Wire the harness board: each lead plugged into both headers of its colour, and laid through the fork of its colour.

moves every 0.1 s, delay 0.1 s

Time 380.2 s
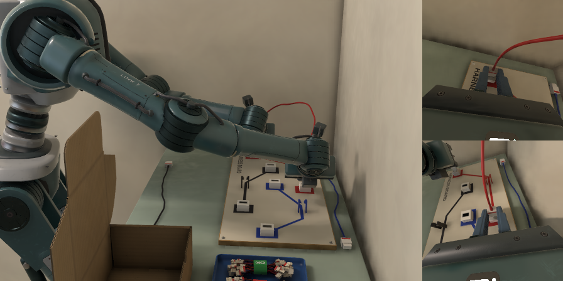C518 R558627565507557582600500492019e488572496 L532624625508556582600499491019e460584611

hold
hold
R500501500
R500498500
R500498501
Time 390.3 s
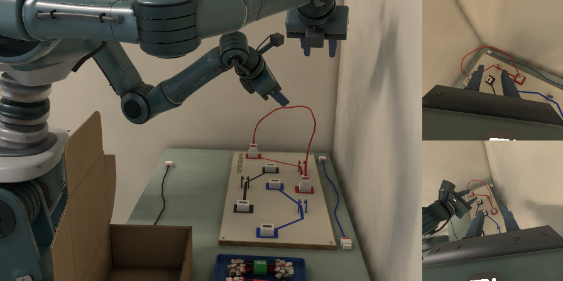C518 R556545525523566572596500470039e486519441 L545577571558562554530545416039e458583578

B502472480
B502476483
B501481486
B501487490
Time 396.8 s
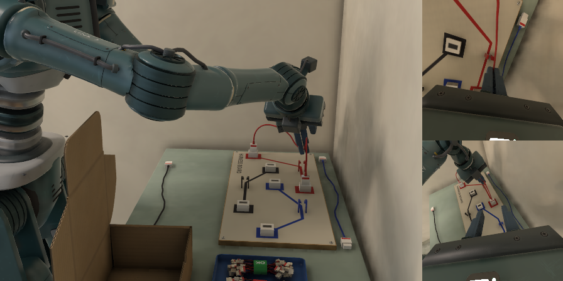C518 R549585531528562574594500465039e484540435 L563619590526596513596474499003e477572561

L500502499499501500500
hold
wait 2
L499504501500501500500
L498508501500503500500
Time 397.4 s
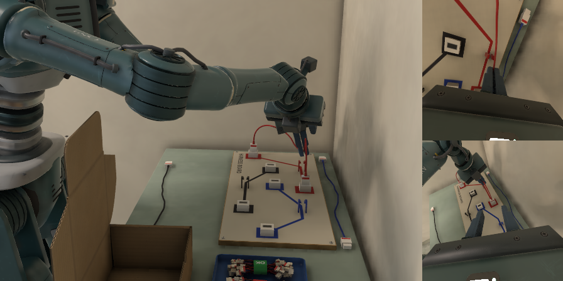C518 R549585531528562574594500465039e484540435 L563620590527596511596473499003e477571561

L498514501500504501500e499501500
L498516501500504501500e500499497
L499517500
L500515499
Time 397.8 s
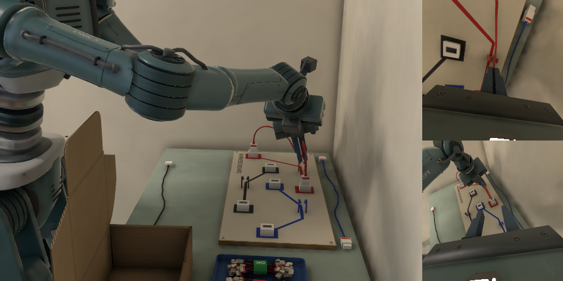C518 R549586531528562574594500465039e484540435 L562624590526596509596474495003e477572561

L500512500
L500507500500499499500
L504503500500492500500
L507501500500485500500
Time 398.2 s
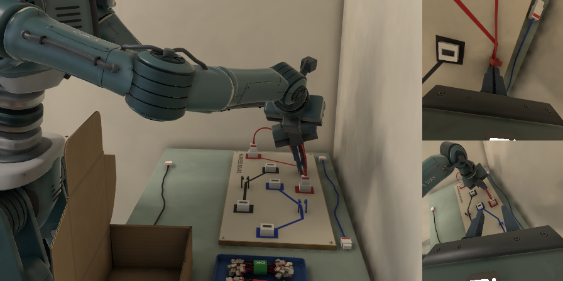C518 R549586531528562574594500465039e484540435 L562630590527596509596474494003e477572561

L508498501500481500500
L504498501500482500500
L503497501501489500500
hold
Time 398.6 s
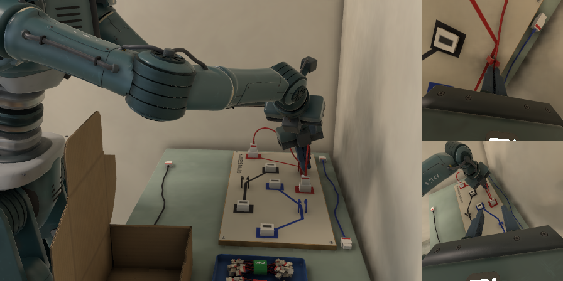C518 R549586531528562574594500465039e484540435 L565630590524596515595474517003e480568561

hold
hold
hold
L500500500500500500512
hold
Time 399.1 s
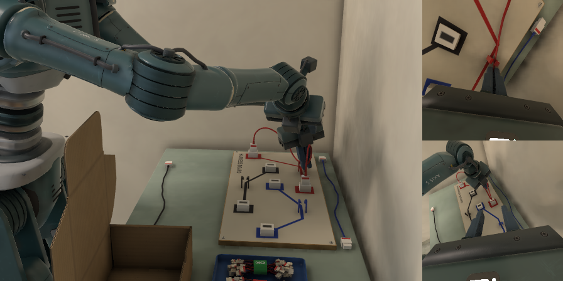C518 R549585531528562574594500465039e484540435 L565630590523596517595474519003e481568561

hold
hold
hold
L499497500
L498494499500500500504
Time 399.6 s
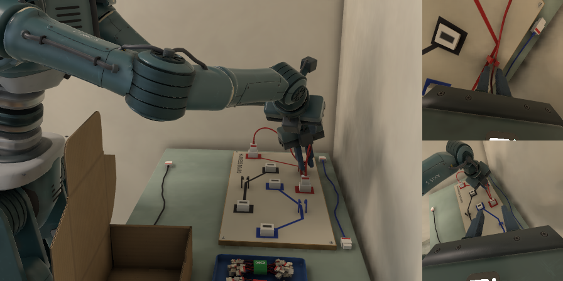C518 R549586531528562574594500465039e484540435 L565630590523596516595474520015e481568561

L497487498
L497480497500500500507
L497470497
L496464497
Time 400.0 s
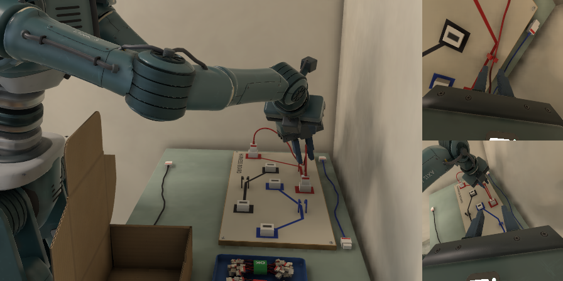C518 R549586531528562574594500465039e484540435 L564623590523596516594474520022e480568559

L496461497e500496491
L497465497
L498474499
L499483499
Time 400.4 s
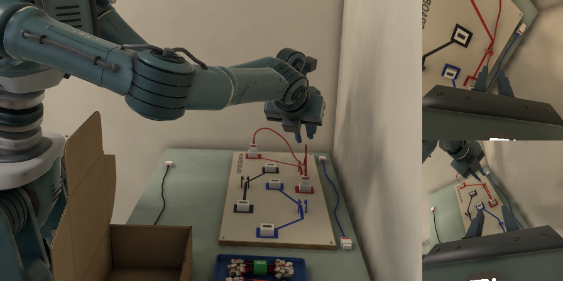C518 R549585531528562574594500465039e484540435 L562608588523596516594474520022e480566554

L500492500
hold
hold
L500500500
hold
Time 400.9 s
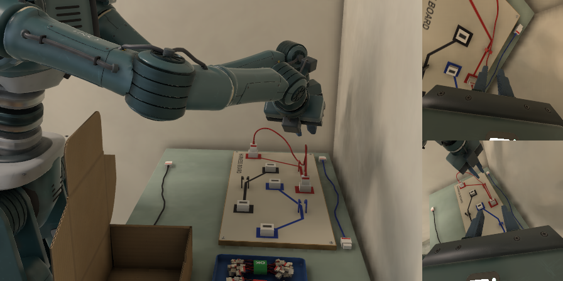C518 R549586531528562574594500465039e484540435 L562605588523596516594474520022e481565553

hold
R498501499499500501500 L499501500500502501503
R496502498498500501500 L497501499501505503504
R492504497496499501500 L494502499501509505500
R489506496494499501500 L491503498502513507500
R485508494492499502500 L489504498503517510500
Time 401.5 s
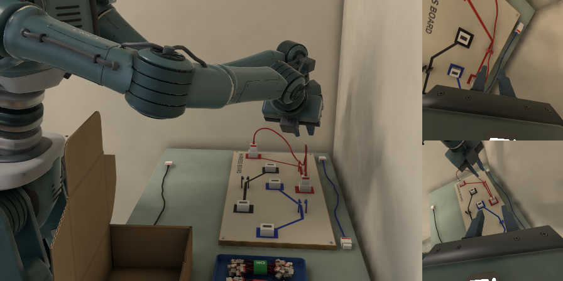C518 R547586530527564572594500465039e484539434 L561605588521597516597477513026e481565554

R482509493491499502503 L487504498504521512504
R481510492489498502500 L486504498504523513500
R480511492489498503500 L485504498504524513500
R479511492489499503500 L485504499504524514500e498505508
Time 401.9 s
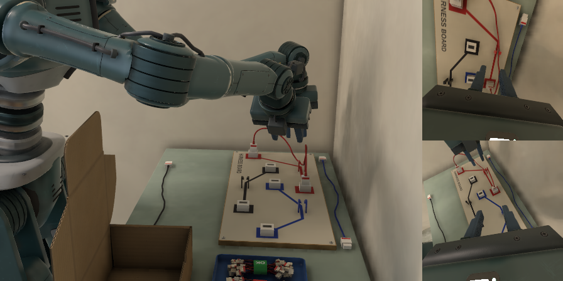C518 R540590527524574563594498467042e484534432 L556607587509598517598493484030e480566555

R479511492489499503500 L484505499504524514504
R479510492489498503500 L484505499504525514500
R479510492489498503500e503486502 L485504498504524513500
R479510491489498503500e503488503 L485504500504524513500
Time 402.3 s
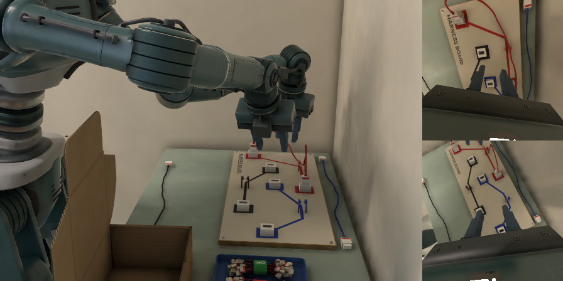C518 R531595524520583551595496469042e485529432 L549609587497598522586514451034e479568558

R479510491489498503500 L484504502504524513503
R479510492489498503500 L483504504504525512500e489509497
R479510492489498503500 L482505506505526511500e485513495
R479510492489498503500 L480505509505526510500
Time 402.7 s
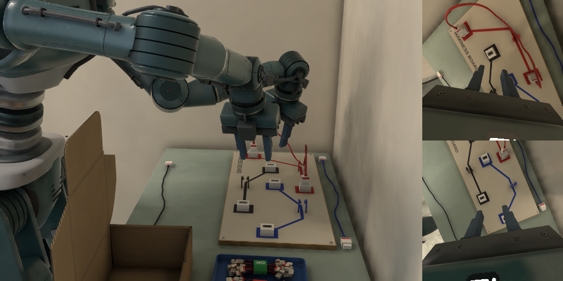C518 R523599520515591538596496473042e486525433 L543610587488594531559532426037e476572558

R479510491489499503500 L478505511505526509504
R479510491489499503500 L478505512505526508500
R479510491488498503500 L477505513505526508500
R479509491488498503500 L478505514506526508500
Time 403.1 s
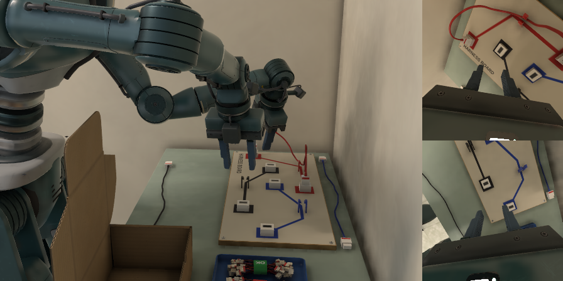C518 R514603516511597523597495475042e487523436 L534612591490590542524543413041e467580558

R479509491489498503503 L478506513506527509503e469517504
R479509491489499503500 L478506513505527509500e468517508
R481509491490499502500 L480505511505525508500e469516516
R487506495493499501500 L487503508503516505500e479511521
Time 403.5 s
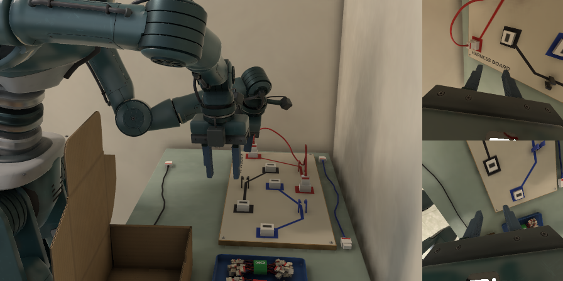C518 R505607512507600507598495478045e488522440 L525615597498586552484551415044e454588561

L495501504e492505521
R499501499499500501500 L499500502500501501500e498502519
R493503497496499502500 L492503504502509503500e488505511
R484506494492499502500 L484504508504519506500e473508501
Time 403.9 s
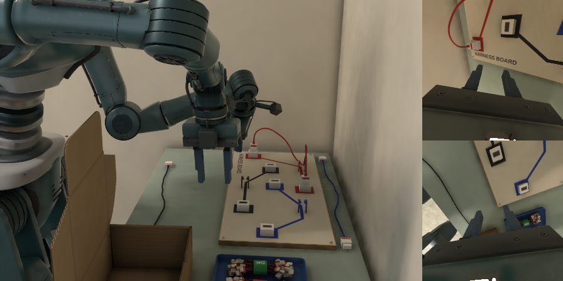C518 R502608510506600501598495479045e489522442 L521615599502584554470552420044e448591570

R479508492490499502500 L476506510505524509500e464509498
R479509491489498503500 L474505509506525510500e463507500
R479509490489498503500 L472505507507525512500e461506501
R479509491489499503500 L470505504508524513500e461504502
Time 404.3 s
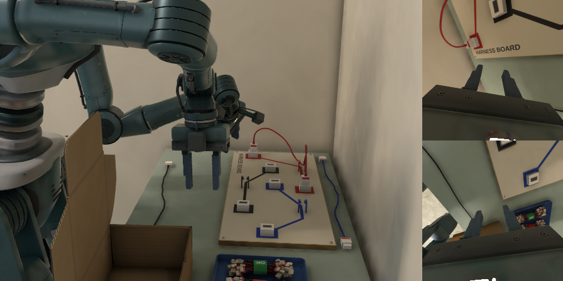C518 R495611507503599488598495482045e490522447 L512617603510581558441552438044e435594570

R479508491489499503500 L467504502509522514500e460502507
R480508491489498503500 L464504501510521515500
R479508491489498503500 L463504501510521516500
R479508491489499503500 L463505500510521516500
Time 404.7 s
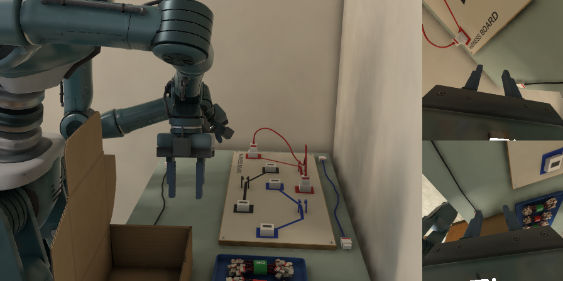C518 R486615503499596472599497485045e491524453 L499619604515576564416544468044e418595573

R479508490489499503500 L464504500510521516500
R480508491489498503500 L464504500510521516500
R480507491489498503500 L465504500509520515500
R480507492489499502500 L466505499509519515500
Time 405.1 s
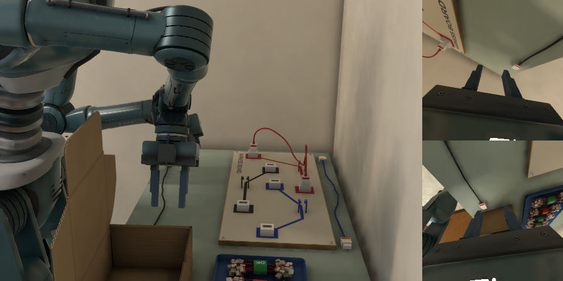C518 R479617500497591459599498487045e491527460 L485621604518570569404528498044e400591582

R483506493491499502500 L471504499508517513500
R486505494493499502500 L477503499507514511500
R491503495495499502500 L484502500505510507500
R495502497497499501500 L490501500503506505500
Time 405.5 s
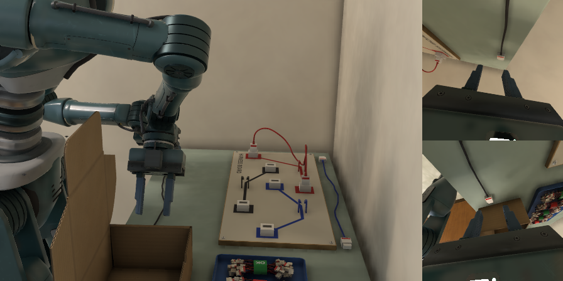C518 R470620496495584446599500489045e490531466 L471622603524565572404505528044e388585591

R497501499 L495501500
R498501500499500500500 L498500500
hold
L500500500
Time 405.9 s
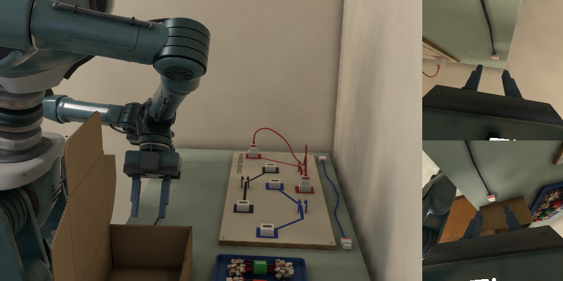C518 R469621495494582443600500490045e489532467 L468623603525564572406500534044e385583593

hold
hold
R500504498500499500494 L501504502500499500497
R499510496500498500490 L501508505500498500496
R498517493500496500500e497513497 L502514508500496500500e507503501
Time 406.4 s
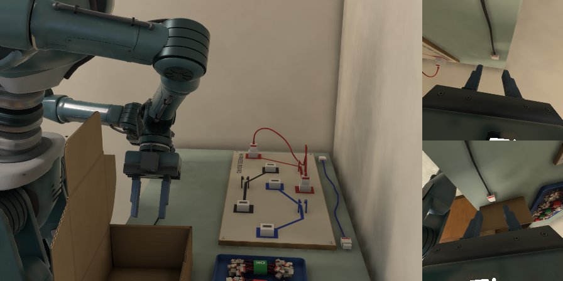C518 R469622495495582443600500491042e489533468 L468623604525564572406500533041e385583593

R498522491500494500500e495521495 L503519511500494500500
R498523490500495500500e495521493 L503520512500494500500
R498521490500496500500e495519492 L503518512500496500500
R499518491e496514493 L502514511500499500497
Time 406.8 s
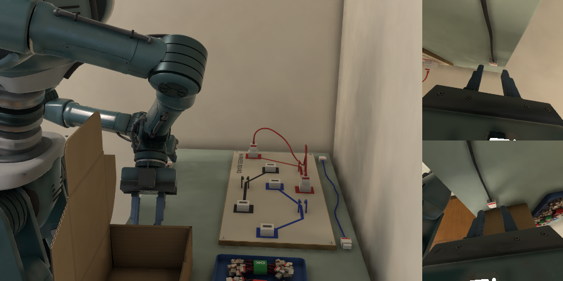C518 R468630492498582442600500497035e488540466 L469630608520564574403500526040e389585593

R500515492500499500497e496511494 L502511510
R500510495e497509494 L501508507
R500507496e497508494 L502505504
Re498505496 L501503502
